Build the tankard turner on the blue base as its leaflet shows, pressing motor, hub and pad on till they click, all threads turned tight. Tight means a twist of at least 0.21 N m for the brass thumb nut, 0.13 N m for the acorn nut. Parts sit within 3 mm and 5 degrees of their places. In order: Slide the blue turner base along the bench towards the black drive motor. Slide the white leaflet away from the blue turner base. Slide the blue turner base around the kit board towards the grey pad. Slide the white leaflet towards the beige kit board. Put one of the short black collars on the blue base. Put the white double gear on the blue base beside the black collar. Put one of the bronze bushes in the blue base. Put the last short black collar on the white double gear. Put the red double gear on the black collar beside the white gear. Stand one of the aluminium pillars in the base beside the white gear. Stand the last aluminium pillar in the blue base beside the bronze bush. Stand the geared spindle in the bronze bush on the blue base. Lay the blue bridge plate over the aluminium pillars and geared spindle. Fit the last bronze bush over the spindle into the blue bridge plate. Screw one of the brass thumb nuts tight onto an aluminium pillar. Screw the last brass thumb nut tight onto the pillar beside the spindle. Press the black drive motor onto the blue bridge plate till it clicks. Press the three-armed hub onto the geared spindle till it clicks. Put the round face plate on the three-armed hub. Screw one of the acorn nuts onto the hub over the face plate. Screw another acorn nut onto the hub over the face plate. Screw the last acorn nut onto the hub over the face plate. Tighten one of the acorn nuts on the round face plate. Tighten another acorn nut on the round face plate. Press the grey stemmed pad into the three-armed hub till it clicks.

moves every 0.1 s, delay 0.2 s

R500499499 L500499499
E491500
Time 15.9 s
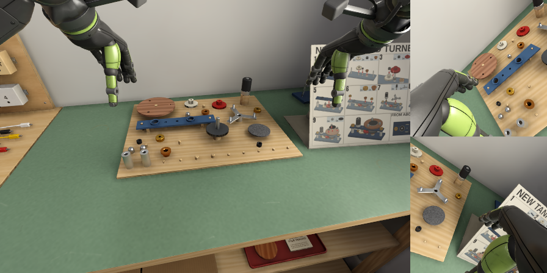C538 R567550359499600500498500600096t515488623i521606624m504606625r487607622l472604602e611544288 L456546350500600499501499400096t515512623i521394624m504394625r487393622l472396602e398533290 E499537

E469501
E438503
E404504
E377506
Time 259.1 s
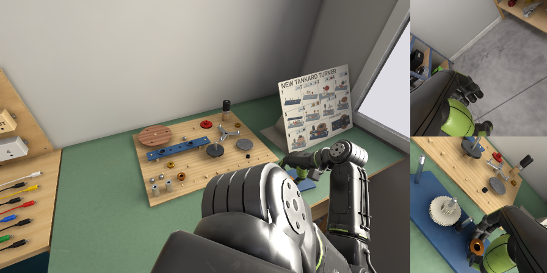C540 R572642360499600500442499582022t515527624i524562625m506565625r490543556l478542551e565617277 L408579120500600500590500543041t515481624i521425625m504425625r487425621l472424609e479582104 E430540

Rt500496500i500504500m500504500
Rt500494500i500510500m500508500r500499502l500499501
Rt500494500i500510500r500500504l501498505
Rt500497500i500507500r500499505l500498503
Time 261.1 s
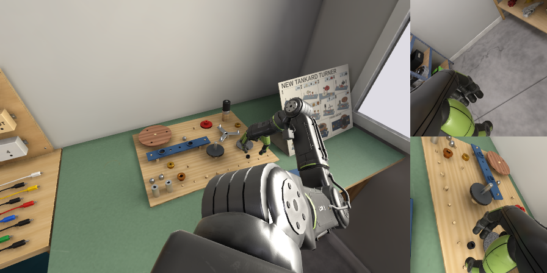C541 R543636390500600500404500528039t514520624i524574625m506574625r490540566l479539560e566606316 L408579120500600500590500543041t515481624i521425625m504425625r487425621l472424609e479582103 E430540

R499505501
hold
hold
hold
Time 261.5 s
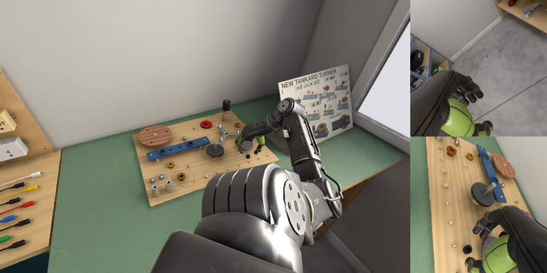C540 R542639391500600500403500526039t514520624i524574625m506574625r490540566l479539560e565607317 L409579120499600500590501543041t515481624i521425625m504425625r487425621l472424609e479582103 E430540

hold
Rt501505500i500497500m500495500
R499502500
R499504500i500497500
R499505500t500503500i500497500m500496500
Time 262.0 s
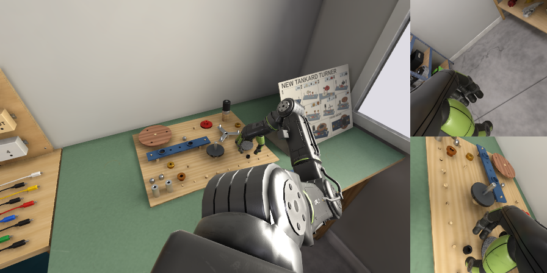C540 R542639391500600500403500526033t515523624i524572625m506570625r490540566l479539560e565607317 L408579120500600500590501543041t515481624i521425625m504425625r487425621l472424609e479582103 E430540

R500505501t500503500i500497500
R500505501i500497500
R500505501499499500500t500499500i500500501m501500500
R500505500t500504499i500499500m500498499l500500499
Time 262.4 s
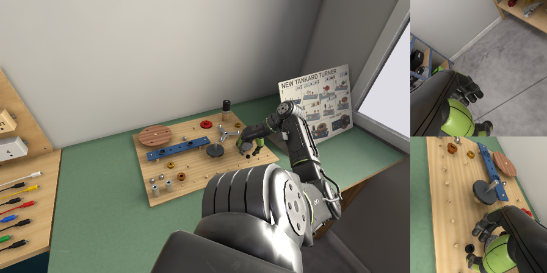C540 R542642391500600500403500526026t515526624i524568625m506567625r490540566l479539560e564607317 L409579120500600500590501543041t515481624i521425625m504425625r487425621l472424609e479582103 E430540

R499504500t500499500i500501500m500500501l501500500
R499505500t500506499i500497499m500497499r500500499l500500499
R499505500t501511498i499495499m500495499r500500497l500500498
R499505500t501516496i499492499m500492497l501500497
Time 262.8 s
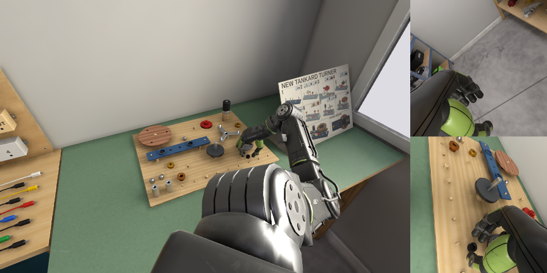C540 R542644391500600499403500525025t515527624i524568625m506566625r490541566l479539559e564608317 L409579120500600500590501543041t515481624i521425625m504425625r487425621l472424609e479582103 E430540

R499504500t500499500i500501500m500501500r500500501l500500501
R499502500t499490502i501503501m500505501
R499499500t499488503m500506502l500500502
Ri501504502
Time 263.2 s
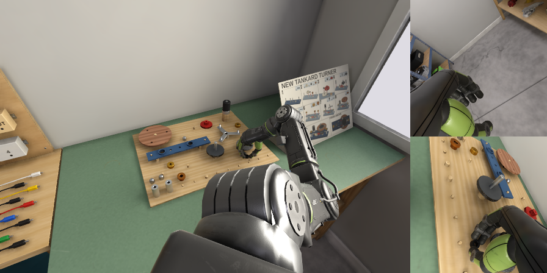C540 R542645391500600500403500525015t516533623i523563624m506564624r490540565l479539559e564608317 L409579120500600500590500543041t515481624i521425625m504425625r487425621l472424609e479582103 E430540

Rt499494501m500501500
Rt499496501
Ri499500500
hold
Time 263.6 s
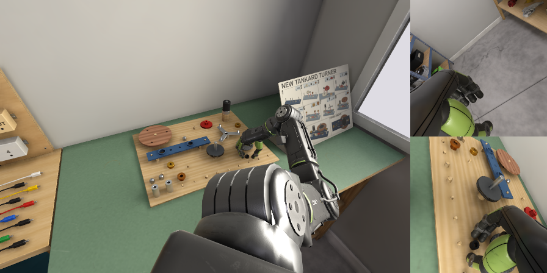C540 R542645391500600500403500525027t515525625i524567626m506567625r490540566l479539559e564608317 L409579120500600500590500543041t515481624i521425625m504425625r487425621l472424609e479582104 E430540

Rt500506500i500494500m500496501
Rt500507500
Rt500508499i500494499m500495500
Rt500508499i500493499m500494499
Rt500507500i500494500m500494500
Rt500505500m500495500
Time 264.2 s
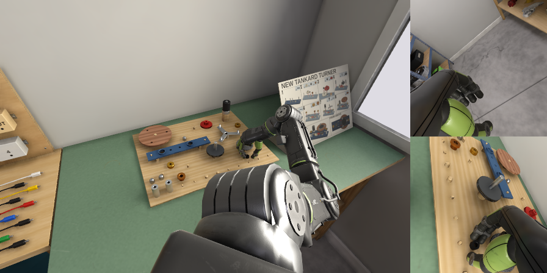C540 R542645391500600500403500525016t515530625i524560625m506562626r490540566l479539559e564608317 L408579120500600500590501543041t515481624i521425625m504425625r487425621l472424609e479582104 E430540

Rt500501499i500495500m500498500
Rt500505498i500498499m500498499
Rt501511497i499497499m500496498r500500499l500500499
Rt502517495i498496498m499494497r500500497l500500498
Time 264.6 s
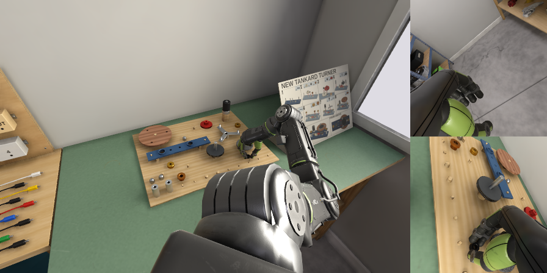C540 R542645391500600500403500525010t515532625i524555626m506558626r490540566l479539559e564608317 L408579120500600500590500543041t515481624i521425625m504425625r487425621l472424609e479582104 E430540

Rt502518495i498494498m499493497l501500497
Ri498493497m499492496r500500497
Rr500500497l501501497
Rt501515495
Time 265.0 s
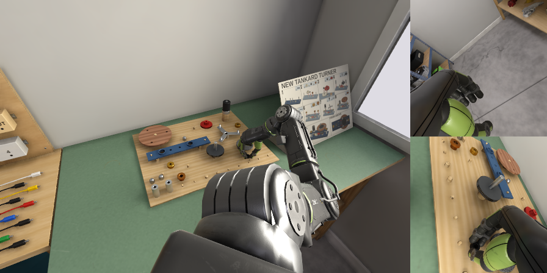C540 R542645391500600500403500525007t515535624i523555626m506558625r490540563l479539557e564608317 L408579120500600500590500543041t515481624i521425625m504425625r487425621l472424609e479582103 E430540

Rr500500497l500500498
Rr500500497l500500498
hold
hold
R499491500t500515495r499501498l500501498
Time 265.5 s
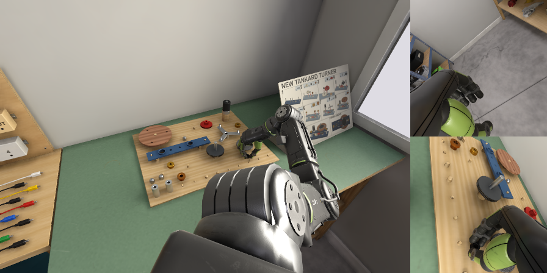C540 R542645391500600500403500525007t515535625i523555625m506558625r491540559l479540553e564608317 L408579120500600500590500543041t515481624i521425625m504425625r487425621l472424609e479582103 E430540

R500482498500501500500
R503475487501507500500
R506474473500514500500
R509477461500521500500r500502499l500501499
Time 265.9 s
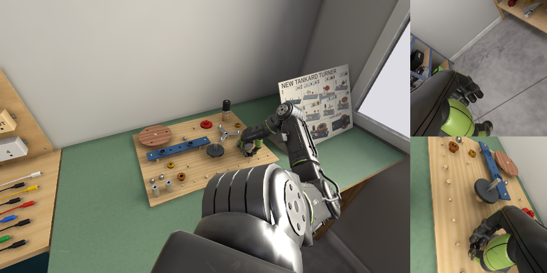C541 R542640390500600500404500527007t515535624i523555625m506558625r490541557l479541551e566608314 L409579120500600500590501543041t515481624i521425625m504425625r487425621l472424609e479582103 E430540

R511480454500525500500
R512482450500526500500
R511483451499525500500
R510484455499524500500
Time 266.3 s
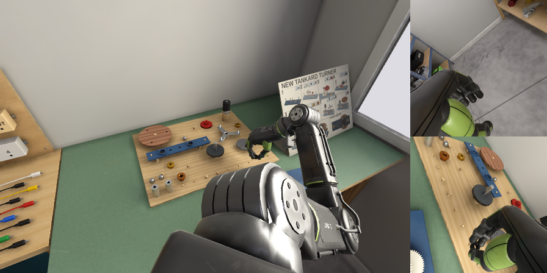C540 R547631373500600501417500556006t514535624i523555625m506558625r490543556l478542551e568614293 L409579120499600500590501543041t515481624i521425625m504425625r487425621l472424609e479582104 E430540

R509488462499521500500e491507460
R506499477499513500500
R502508491499505500500
R500508499
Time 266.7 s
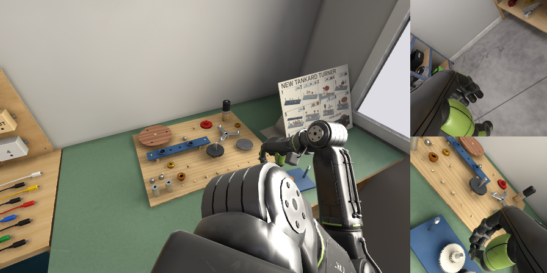C540 R552625355500600501440500580006t514535624i523555625m506558625r490543556l478542550e565617276 L408580120500600500590501543041t515481624i521425625m504425625r487425621l472424609e479582104 E430540

hold
hold
hold
hold
